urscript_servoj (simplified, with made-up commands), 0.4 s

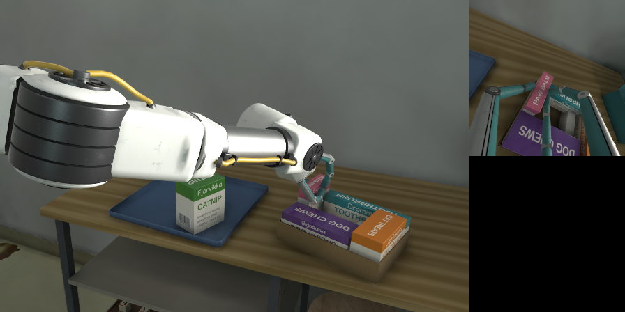R joints 118 108 -124 79 -86 24 -102, 504 -796 96, 72 -30 -63, -37 -93 2, 18, tips 0 -33 199, 6 3 198, -7 3 199. Torso joints 258. Base. Camera -368 -848 510, 89 26 -38, 29 -96 4
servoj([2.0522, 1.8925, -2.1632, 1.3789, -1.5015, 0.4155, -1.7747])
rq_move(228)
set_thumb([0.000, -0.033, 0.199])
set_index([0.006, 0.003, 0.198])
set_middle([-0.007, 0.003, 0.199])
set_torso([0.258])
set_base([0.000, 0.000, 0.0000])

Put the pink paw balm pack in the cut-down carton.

servoj([2.0627, 1.8917, -2.1816, 1.3758, -1.4988, 0.4062, -1.7776])
rq_move(251)
set_thumb([0.000, -0.018, 0.196])
set_index([0.002, -0.007, 0.195])
set_middle([-0.001, -0.007, 0.195])
